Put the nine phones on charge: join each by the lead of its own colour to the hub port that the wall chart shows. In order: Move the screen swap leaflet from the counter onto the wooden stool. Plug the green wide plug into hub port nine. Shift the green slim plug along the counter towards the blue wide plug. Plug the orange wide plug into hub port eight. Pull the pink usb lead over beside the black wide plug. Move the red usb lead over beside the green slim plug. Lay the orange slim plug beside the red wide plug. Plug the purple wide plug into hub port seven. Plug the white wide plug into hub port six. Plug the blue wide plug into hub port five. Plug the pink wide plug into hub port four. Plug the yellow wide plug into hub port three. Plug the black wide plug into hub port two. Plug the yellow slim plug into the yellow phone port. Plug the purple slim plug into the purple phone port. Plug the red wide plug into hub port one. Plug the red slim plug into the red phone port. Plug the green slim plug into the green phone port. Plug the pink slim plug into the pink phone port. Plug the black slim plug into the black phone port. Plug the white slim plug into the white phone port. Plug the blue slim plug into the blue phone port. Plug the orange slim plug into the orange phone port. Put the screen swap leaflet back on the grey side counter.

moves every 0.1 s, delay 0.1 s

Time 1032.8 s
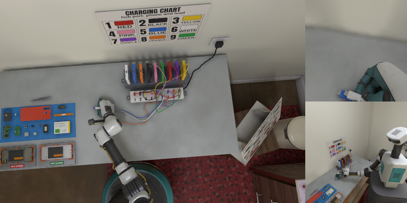C580 R423818295448585504502497600002t518535606i518560608m507544574r490540566l479539559e479765196

Rt500501499i500497498
Rt500505496i501494495m500500497r500500498l500501498
Rt501509494i502490493r500500497l501500497
Rt501511494i502489494m500500497l501500497
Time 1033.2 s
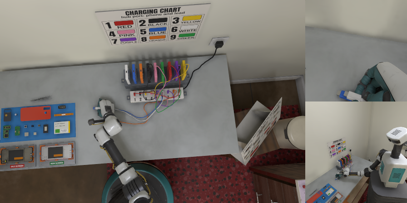C580 R423818295448585504502497600001t517535606i518558607m507544573r490540565l479539559e479765196

Ri502490495m500500497r500500497l501501497
Rm500500497r500500497l501500497
Rm500500497l500500498
Rm500500497r500500497l500500498
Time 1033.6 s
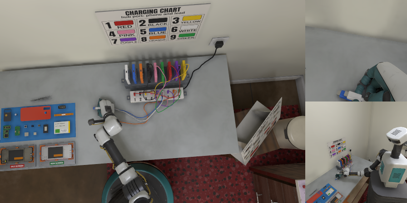C580 R423818295448585504502497600000t517536605i519558607m507544569r490540561l479539555e479765196

hold
Rm500500497r500501497l500501498
R499498499t502511494i502489494m500500497l500501498
R499495499r500501498
R500492499m500501498r500501498l500501499
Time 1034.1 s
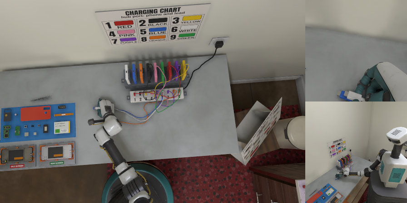C580 R423818295448585504502497600000t518536605i519558607m507544564r490541558l478540552e479765196

R500489499l500501499
R500487499
R499485500r499502499
R499488500
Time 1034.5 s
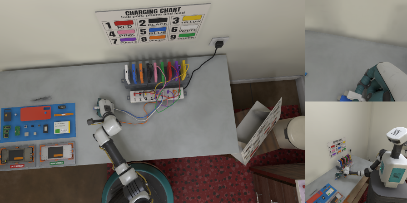C580 R423813295448585504502497600000t518536605i519558607m507545563r490542556l478541551e479766195

hold
hold
hold
R500494499
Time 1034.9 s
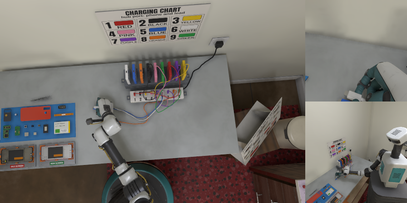C580 R423810295448585504502497600000t518536605i519558607m507545563r489543556l478542551e480766195

R500486499
R499478499
R500473499501500499500
R506469497507500495500
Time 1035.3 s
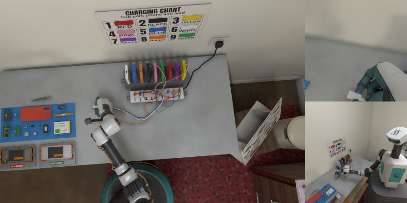C580 R423803295448586504502497600000t518536605i519558607m507545563r489543556l478542551e480766195

R515468493513499489500
R530468487513499482500
R544468483510501478500
R553469480506503475500
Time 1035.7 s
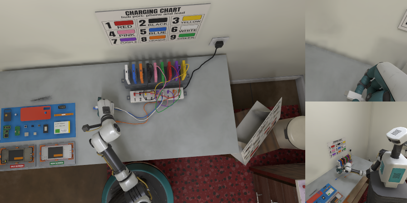C580 R433790292465592517500481598000t518536605i519558607m507545563r489543556l478542551e481768189

R556472479503504475500
R557474480500504475500
R556475480499504476500
R550478482499504479500
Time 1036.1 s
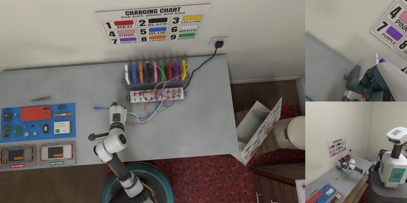C580 R458778284500598522498478598000t518536605i519558607m507545563r489543556l478542551e486771184

R542482484499503482500
R531487488499503486500
R520491492499502491500
R509496496499501495500
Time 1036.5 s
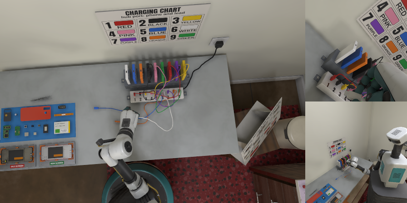C580 R475771277523595520498480598000t518536605i519558607m507545563r489543556l478542551e492772183

hold
R499501500500500499500
hold
hold
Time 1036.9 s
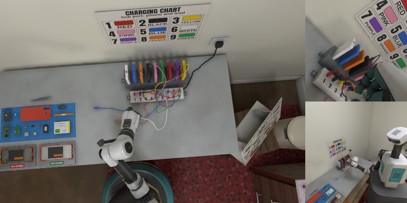C580 R476770277526595519497481598000t518536605i519558607m507545563r489543556l478542551e492772183

B505502509
B515505525
B525509542
Rt500511495 B531511551
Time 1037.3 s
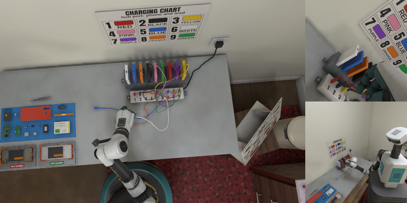C580 R467769279524595521492480598000t518536605i519558607m507545563r489543556l478542551e488772186

B530511549
R500500499 B523508538
B511504519
hold
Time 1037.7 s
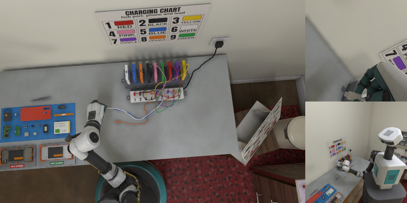C580 R436770287522595523480481596000t516536605i519558607m507545563r489543556l478542551e470772196

hold
hold
hold
hold
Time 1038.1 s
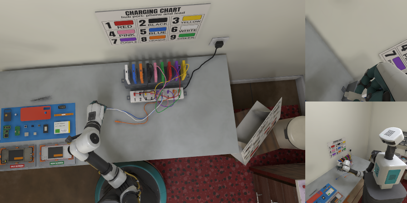C580 R438770286522595524480481596000t516536605i519558607m507545563r489543556l478542551e470772197

hold
hold
R505498507502502495500
R512494516504504488500
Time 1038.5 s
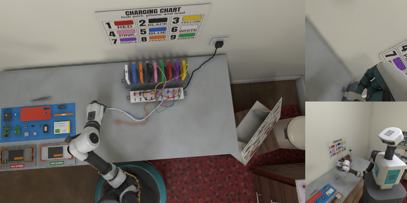C580 R438770286523594524480481596000t516536605i519558607m507545563r489543556l478542551e470772197

R520490527506507481500
R525488535508509475500
R531486542509511470500
R533487545509511468500
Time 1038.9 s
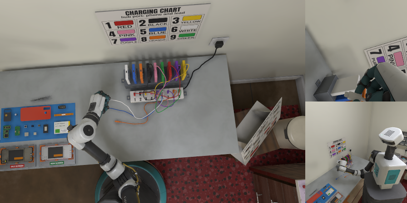C580 R448765299552581528484478596000t516536605i519558607m507545563r489543556l478542551e469770205

R534491546508510472500
R533497547507507477500
R533504547504504487500
R529509545500501495500
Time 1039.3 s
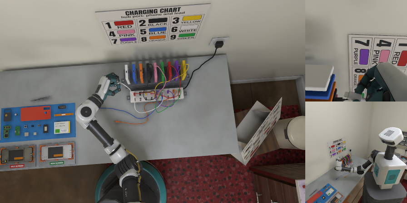C580 R466761321582551525488474596000t516536605i519558607m507545563r489543556l478542551e472762223

R518514536492500499500
R505518525484499500500
R498517516483499500500
R497512510487499500500
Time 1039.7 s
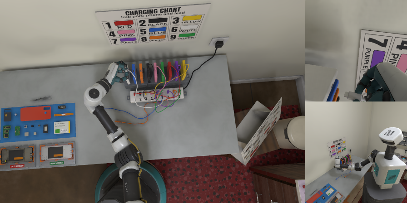C580 R471766333583553517487488599000t516536605i519558607m507545563r489543556l478542551e472756231

R498507505493500500500
hold
hold
hold
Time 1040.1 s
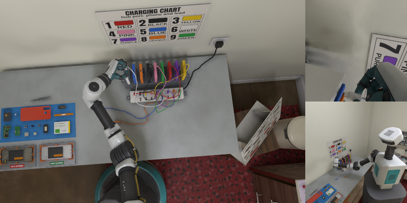C580 R470769335583554512488498599000t516536605i519558607m507545563r489543556l478542551e468751235

R499502498503503500500t503513493i503486492
R499504498505506499500t504520488i504480487r500500501
R499504499505507498500t504521487i504480486
R499503499504506499500i505479486
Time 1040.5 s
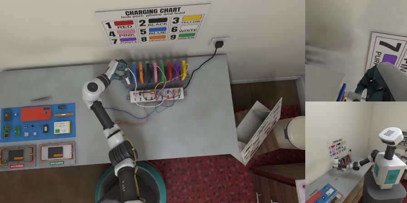C580 R470770335584553510493493600000t517536605i519557607m507545563r490543556l478542551e467751235

R500502498503504499500t504521487r500500499
hold
hold
hold
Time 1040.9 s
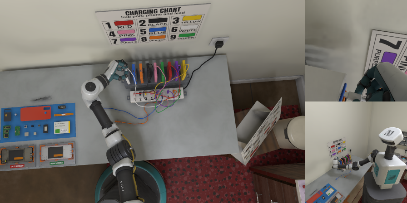C580 R470770334585552507498490599000t517537605i519557607m507545563r490543556l478542551e464750235

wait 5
R500502499500500497500
R500503499500500495500
R499503499501500496500
R499502499
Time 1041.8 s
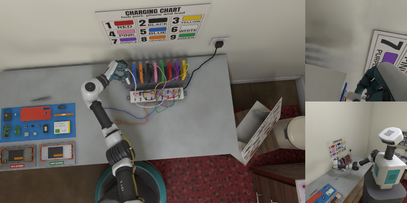C580 R470771334587549507497490599000t517536605i519557607m507545563r490543556l478542551e464750235

R500502499
R500502499
R500502499
R499502499
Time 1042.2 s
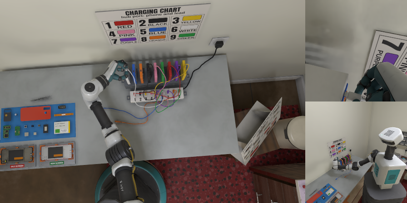C580 R470772334588547508497489599000t517536605i519557607m507545563r490543556l478542551e464750235

R499502499
hold
hold
R500500499
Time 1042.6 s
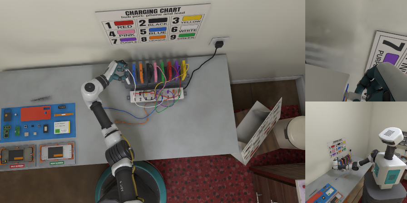C580 R470772334588547508497489599000t516537605i519557607m507545563r490543556l478542551e463749235

R500499498
R499498498
hold
hold
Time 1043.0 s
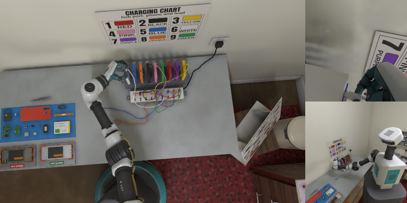C580 R470771334588548508497490599000t517536605i519557607m507545563r490543556l478542551e464750235

R499500499
R499501499
R499502499
R500502499
R500502499
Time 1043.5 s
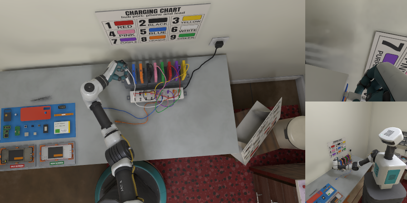C580 R470772334588547508497489599000t517537605i519557607m507545563r490543556l478542551e463749235

R500503499
hold
hold
hold
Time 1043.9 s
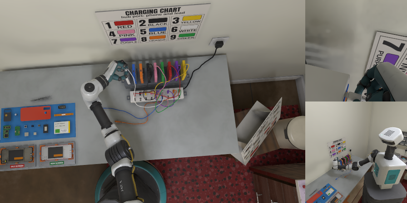C580 R470772334588548508497489599000t516537605i519557607m507545563r490543556l478542551e463749235

R499502498499498500500
R499503498499497500500
hold
R500503498500501500500
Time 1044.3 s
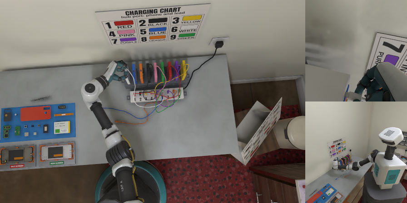C580 R470772334587548510495490599000t516537605i519557607m507545563r490543556l478542551e464750235

R500503498500504500500
R500504498500505499500
hold
R499504498500499500500t506521488i505479485
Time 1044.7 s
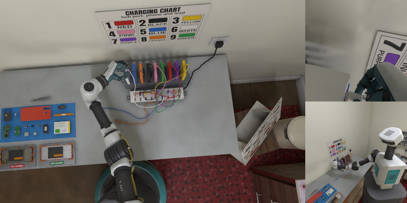C580 R470772334588547505499490599000t516537605i519557607m507545563r490543556l478542551e462749236

hold
R500504498499498500500
hold
hold
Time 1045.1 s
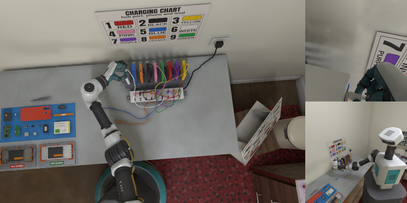C580 R470772334588548507497490599000t517537605i519557607m507545563r490543556l478542551e463749235

R500505498500498500500
R500505498500497499500
R500506498
R500506498499501500500
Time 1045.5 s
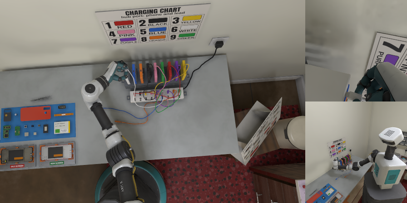C580 R470772334588547510494489599000t517537605i519557607m507545563r490543556l478542551e464750235

R500507498499504500500
R500507498499506500500
R500508498499503500500
R499508498499499500500
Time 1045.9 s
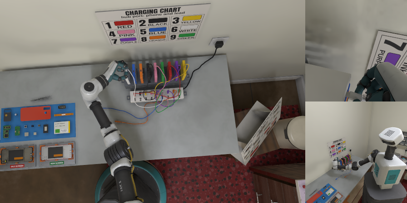C580 R470773334588548505500490599000t516537605i519557607m507545563r490543556l478542551e462748236

R500508498499497499500
hold
hold
hold
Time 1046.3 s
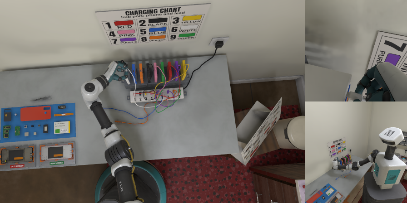C580 R470773334588548507497490599000t516537605i519557607m507545563r490543556l478542551e463749236

R499507497499498500500
R499508497499497500500
R499509497499499499500
R499509497499501499500
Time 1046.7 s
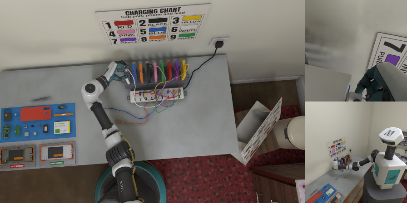C580 R470773334587548509495490599000t516537605i518557607m507545563r490543556l478542551e464750235

R498509497499503499500
R499510497499504499500
R500511497499502500500
R500511497498499500500
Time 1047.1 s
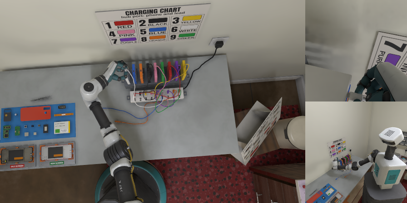C580 R470773334588548506499489599000t515537605i518557607m507545563r490543556l478542551e462748236

hold
R500510497499499499500t506521487
R500510497499499499500
hold
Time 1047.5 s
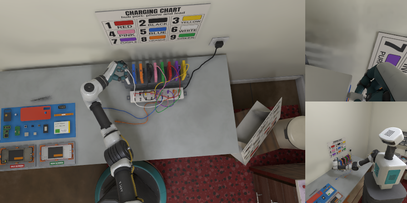C580 R470773334588548507498489599000t515537604i518557607m507545563r490543556l478542551e462749236

hold
R500510496500498500500
R501510496501496500500
R501510495502498499500
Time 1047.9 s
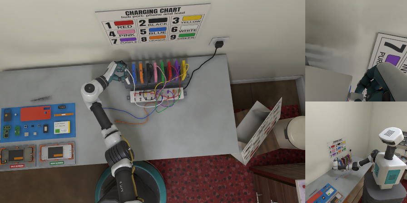C580 R469773334587548510495488599000t514538604i518558608m507545563r490543556l478542551e463750235

R501510495501502499500t506519489i505479485
R500510496500505499500
R500511496499506500500
R500510496499503500500
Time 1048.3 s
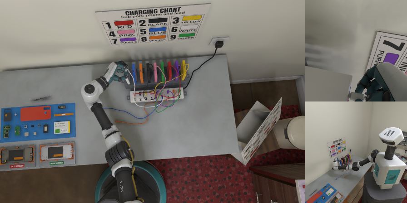C580 R470774334588547508498485599000t513538603i518558608m507545563r490543556l478542551e463750235

R500510496499499499500
R501510496499497499500
hold
R501510496498499499500
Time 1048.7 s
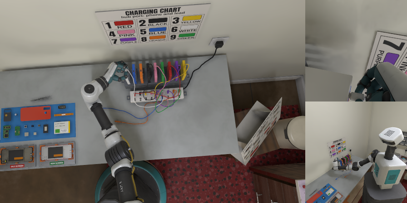C580 R470774334587548509498485599000t513539603i518558608m507545563r490543556l478542551e463750235

hold
hold
R499504497
R498500499t506514493i504483490
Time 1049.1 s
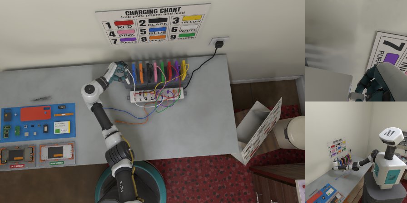C580 R470774334588547510497485599000t513538603i518558608m507545563r490543556l478542551e463750235

R499499499t502505498i501493497
Rt499499500i500501500
R500501498t499498500i500503500
Rt499497501i500503499
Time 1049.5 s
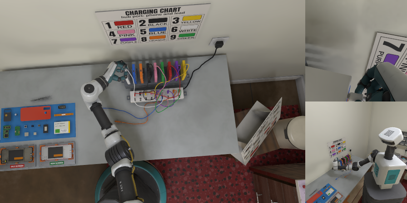C580 R469773334588547509497487599001t513536604i518559608m507545563r490543556l478542551e463750235

hold
hold
Rt500500498
R499499499
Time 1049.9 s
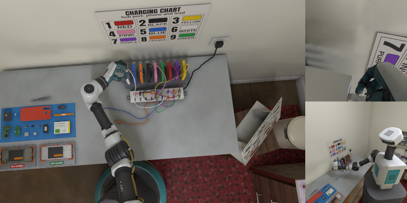C580 R469773334588547509497487599004t512534605i518562607m507545563r490543556l478542551e463750235

R499494499497500501500t501500499i500501500m500500501r500499501l500500501
R499489500493500503500t503499501m500499505r500498504l500499504
R499486501490499504500t504498502m500498507l501497504
R499488500490499504500t503498502m500499507r500499507l501498505
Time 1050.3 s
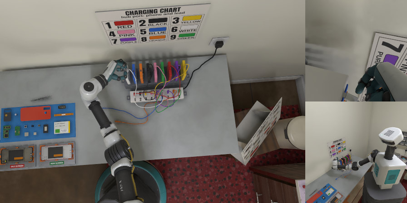C580 R469771334586550506497493600005t514533604i518562608m507544566r490541558l478541553e463749236

R499493500493500502500m499500506r500499505l500500503
R500498499t501499501r500499504l500500503
Rm500500503r500500502
Rt501504500i500495500r500500502l501500503
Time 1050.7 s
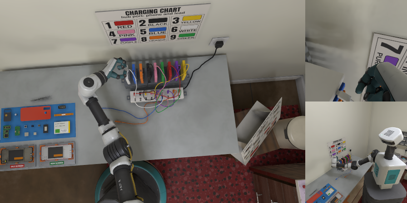C580 R469768334585552502497502600006t517532606i518563608m506543573r490540564l478539557e462746238

Rt501505500l501500502
R500500499i500495500
Ri501495500
Ri501495500
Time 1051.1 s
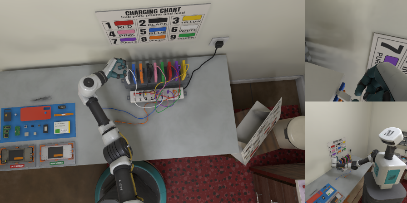C580 R469768334585552502497502600000t518536606i518557608m507543574r490540566l479539560e462746238

Rt500501500i501495500
Rt500498500i500499500
Rt501505498i501495497m500500499r500500499l500500499
Rt500503501i500498500m500501500r500500501l501500500
